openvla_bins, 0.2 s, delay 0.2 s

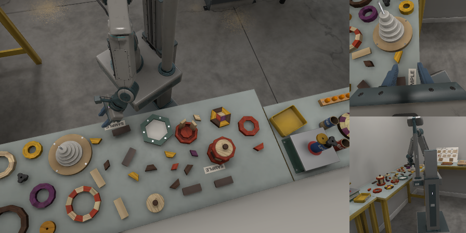R -312 14 1025, -61 49 62, -35 -87 34, 46. Base. Camera 1097, 6 -36 -93

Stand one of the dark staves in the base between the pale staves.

152 135 146 128 127 127 106 128 128 128
